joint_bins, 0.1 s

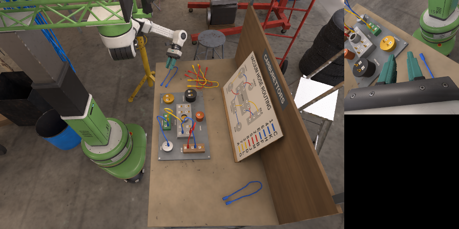R joints -95 76 124 68 -120 -100 -16, 512 290 154, -38 -72 -58, -79 58 -21, 26. Torso joints 563. Base. Camera 591 -746 1125, -5 55 -84, 100 0 -7

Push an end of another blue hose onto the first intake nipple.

127 128 129 127 127 128 118 70 128 128 128 128
